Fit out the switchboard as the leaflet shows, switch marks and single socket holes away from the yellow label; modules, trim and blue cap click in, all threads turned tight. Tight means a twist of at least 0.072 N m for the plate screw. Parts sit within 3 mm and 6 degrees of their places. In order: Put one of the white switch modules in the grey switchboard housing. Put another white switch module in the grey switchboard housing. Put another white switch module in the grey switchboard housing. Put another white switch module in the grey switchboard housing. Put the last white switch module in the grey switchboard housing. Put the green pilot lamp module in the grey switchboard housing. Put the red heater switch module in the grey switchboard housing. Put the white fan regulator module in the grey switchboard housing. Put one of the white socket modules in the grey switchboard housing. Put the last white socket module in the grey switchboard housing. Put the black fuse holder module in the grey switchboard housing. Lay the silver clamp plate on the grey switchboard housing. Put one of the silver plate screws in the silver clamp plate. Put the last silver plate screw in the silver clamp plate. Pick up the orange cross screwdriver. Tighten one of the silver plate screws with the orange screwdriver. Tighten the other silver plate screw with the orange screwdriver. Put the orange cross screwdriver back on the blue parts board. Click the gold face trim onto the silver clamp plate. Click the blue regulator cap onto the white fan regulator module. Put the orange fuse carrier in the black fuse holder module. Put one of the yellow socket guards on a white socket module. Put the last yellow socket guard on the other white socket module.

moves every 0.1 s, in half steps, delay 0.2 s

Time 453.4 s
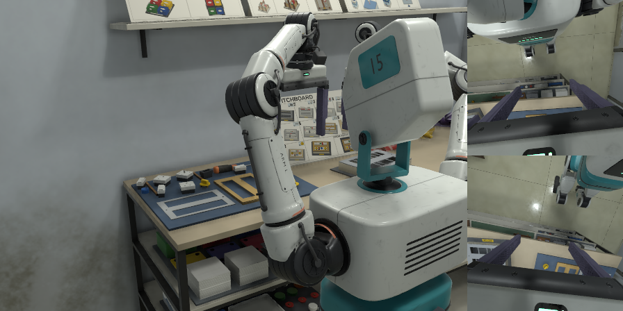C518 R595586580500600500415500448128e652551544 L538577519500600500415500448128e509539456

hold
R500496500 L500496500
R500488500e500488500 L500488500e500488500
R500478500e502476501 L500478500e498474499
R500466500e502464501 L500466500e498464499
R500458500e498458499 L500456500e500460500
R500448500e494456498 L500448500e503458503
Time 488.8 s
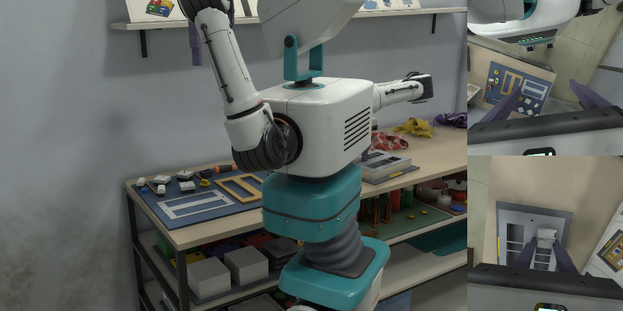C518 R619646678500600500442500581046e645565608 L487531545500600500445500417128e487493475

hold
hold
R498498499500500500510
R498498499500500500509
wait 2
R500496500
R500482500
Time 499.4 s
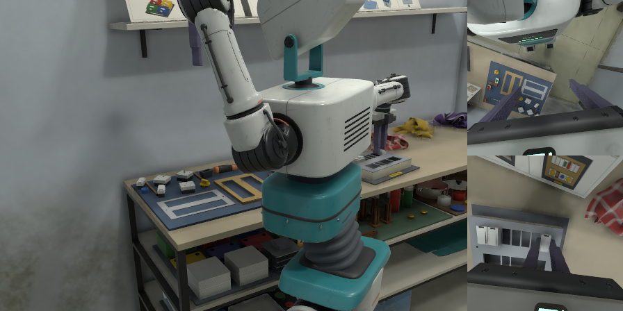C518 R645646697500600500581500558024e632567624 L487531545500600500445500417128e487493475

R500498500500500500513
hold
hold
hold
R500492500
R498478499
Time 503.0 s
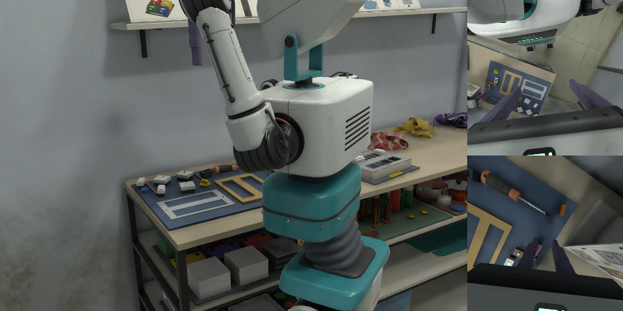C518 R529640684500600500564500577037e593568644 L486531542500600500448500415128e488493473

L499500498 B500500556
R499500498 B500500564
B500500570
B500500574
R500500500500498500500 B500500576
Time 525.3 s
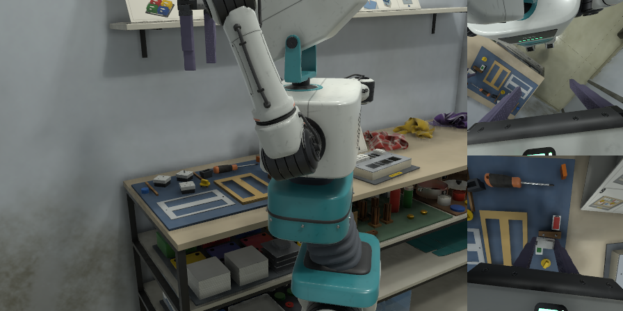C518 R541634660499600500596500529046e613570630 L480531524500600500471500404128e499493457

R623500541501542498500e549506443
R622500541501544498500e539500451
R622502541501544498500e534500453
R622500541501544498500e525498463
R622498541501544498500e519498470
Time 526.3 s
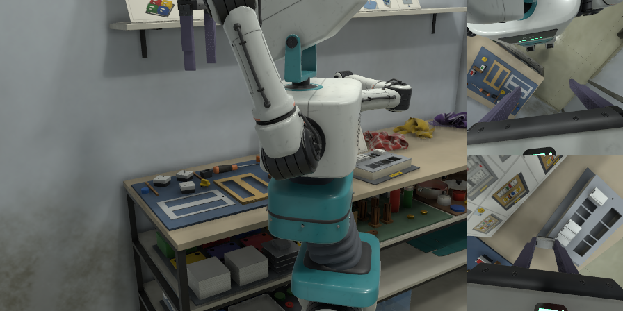C518 R608633682499600499586500448046e628571610 L480531524500600500471500404128e499492457

R608502539501538496500e481492532 Le502500501
R593506532501534498500e474496532
R564512524502524499500e479500531
R537520517501512496500
R516514511501504496500
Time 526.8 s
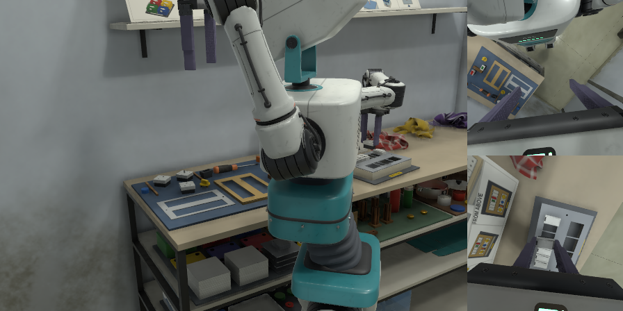C518 R637635691498600499561500421046e623570619 L481531524500600500470500404128e500493457

hold
hold
R498500499
hold
hold
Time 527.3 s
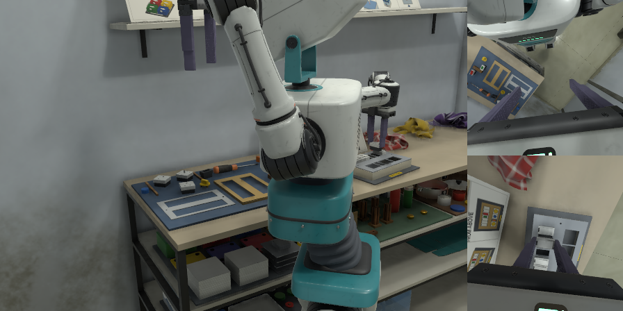C518 R640637693500600500559500419046e622570620 L480531524500600500471500404128e500493457

hold
R499510502500502500500
R499522502
R499522502
R500516500
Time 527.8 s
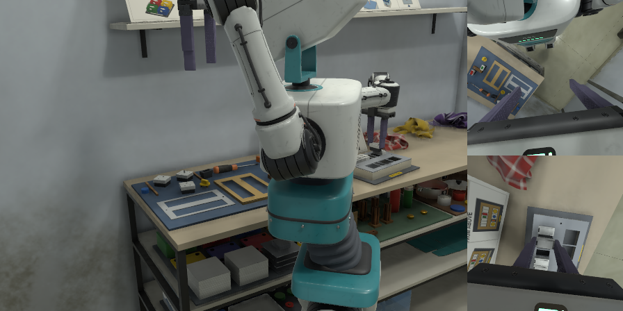C518 R640639693500600500558500419046e622571620 L480531524500600500471500404128e500493457

R500510500
R500508500
R500508500
R500506500
hold
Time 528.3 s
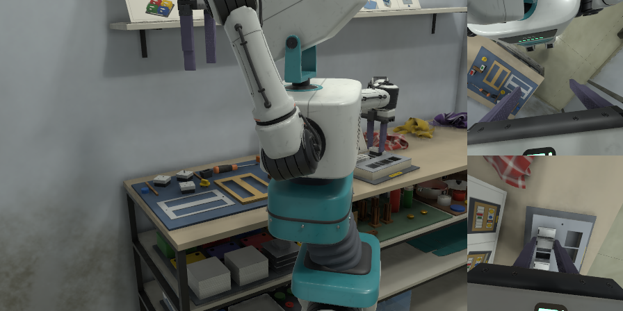C518 R640643693500600500558500419046e622573620 L480531524500600500471500404128e500493457

hold
R500506500
R500514500
R500524500
R500532500
R500524500
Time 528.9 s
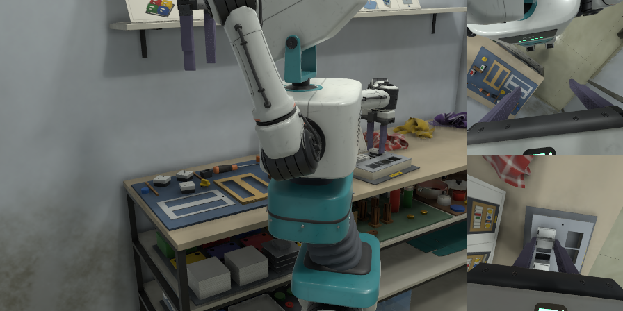C518 R640644693500600500558500419046e621574620 L480531524500600500471500404128e500493457

hold
R500508500
R500500500
R500498500
hold
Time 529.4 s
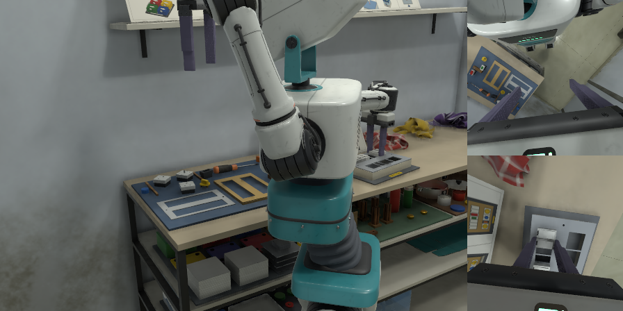C518 R640646693500600500558500419046e621574620 L480531524500600500471500404128e500493457

hold
R500498500500500500513
hold
hold
hold
R498492499
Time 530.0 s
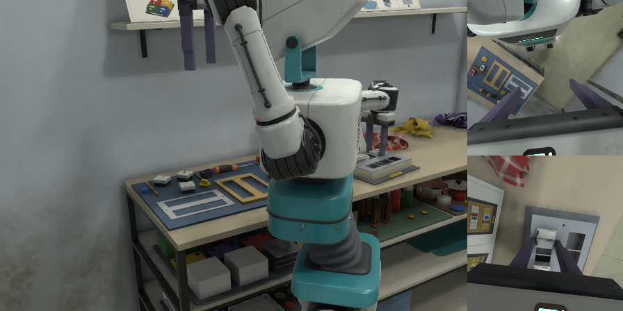C518 R640646693500600500558500419059e621574620 L480531524500600500471500404128e500493457

R498476499
R489466495500492500500
R473464486500476500500
R449474475500456500500e526498466
R421488463500434500500e530508454
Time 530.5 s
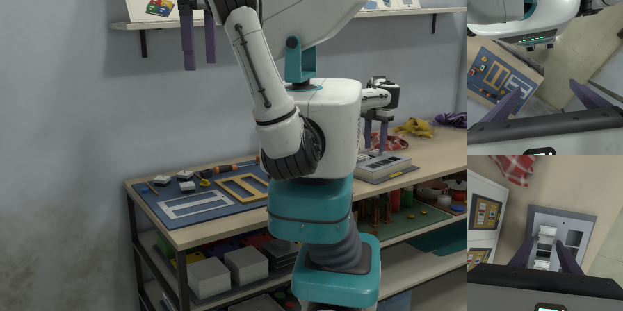C518 R637639692500600500565500424059e624571618 L480531524500600500471500404128e500493457

R400498455499418502500
R389502450498410501500
R384502448498406501500e513502477
R382502446498404501500e509502484
R382500446498404501500e501504496
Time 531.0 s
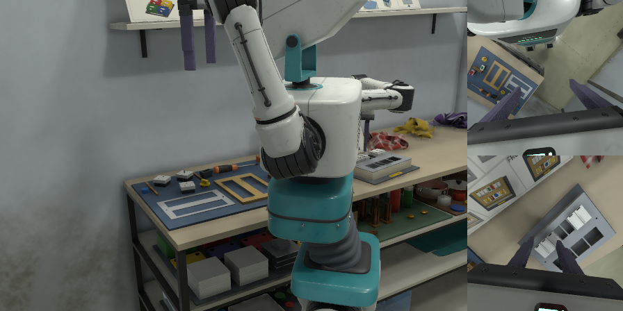C518 R611638680501600501599499489059e630572607 L480531524500600500471500404128e500493457

R382500446498404501500e496502507
R382502448498404501500e491500518
R382502448498404501500e486500527
R382500448498404501500e479494538
R382502446498404501500e470496548
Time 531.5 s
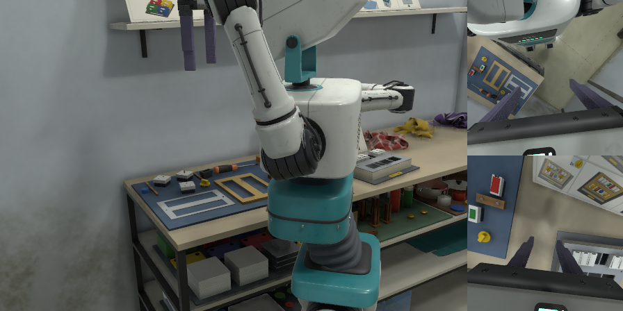C518 R579638666501600501570499571059e629572609 L480531524500600500471500404128e500493457

R382502446498404501500e464498554
R382500448499404502500e453496562
R389500450498410501500e447498564
R402502456498420501500e441496560
R424508466499438502500e454496545
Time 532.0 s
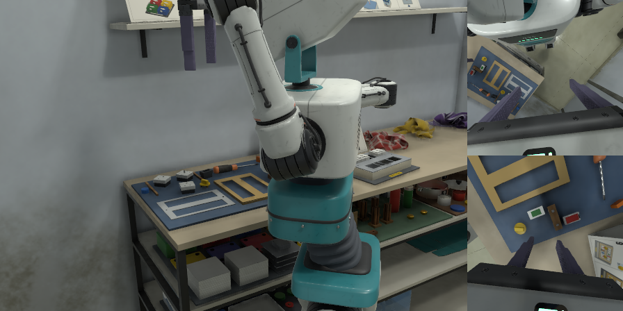C518 R548638651501600501487500599059e618570625 L480531524500600500471500404128e500493457

R450516478499460502500
R472516488498478501500
hold
R498502499
hold
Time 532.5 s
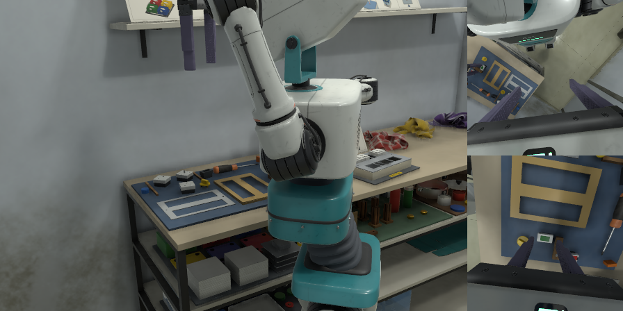C518 R535641646500600500454500589059e609569633 L480531524500600500471500404128e500493458

hold
hold
R500526500
R502548501
R502546501
R501532498
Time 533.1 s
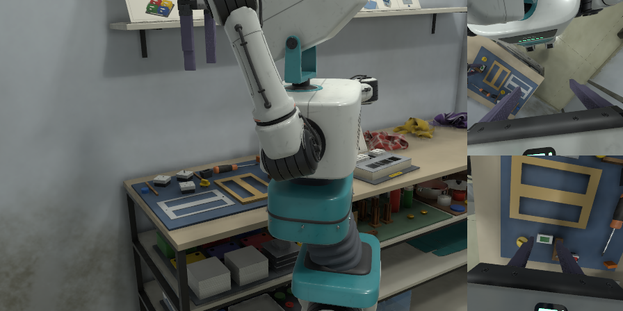C518 R535645646500600500454500589059e609569633 L480531524500600500471500404128e500493458

R501518498
hold
hold
hold
R500500500502500501460
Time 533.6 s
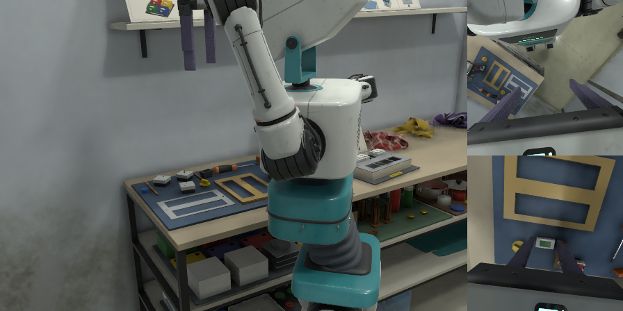C518 R535651646500600500454500589059e608568634 L480531524500600500471500404128e500493458

R500500500502500501460
R500500500500500500460
hold
hold
R500500500500500500460
R500500500500500500490
